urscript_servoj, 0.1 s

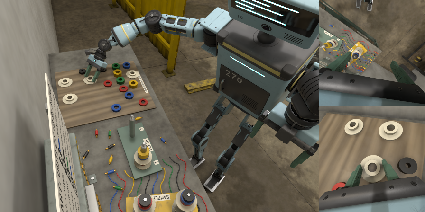R joints 89 76 -99 53 -35 34 -62, 515 -700 850, 65 8 -76, 12 -99 0, 56. L joints 141 39 -87 78 -71 115 -136, 506 268 1259, 0 0 -100, 0 100 0, 110. Torso joints 451. Base. Camera 985 259 1755, -51 -44 -74, -72 69 9
servoj([1.5509, 1.3324, -1.7271, 0.9298, -0.6029, 0.5877, -1.0740]) # right
rq_move(126) # right
servoj([2.4541, 0.6786, -1.5109, 1.3576, -1.2351, 2.0151, -2.3741]) # left
rq_move(0) # left
set_torso([0.451])
set_base([0.000, 0.000, 0.0000])

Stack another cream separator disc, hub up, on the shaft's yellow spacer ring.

servoj([1.5523, 1.3265, -1.7285, 0.9187, -0.6042, 0.5994, -1.0695]) # right
rq_move(219) # right
servoj([2.4541, 0.6774, -1.5109, 1.3563, -1.2353, 2.0154, -2.3744]) # left
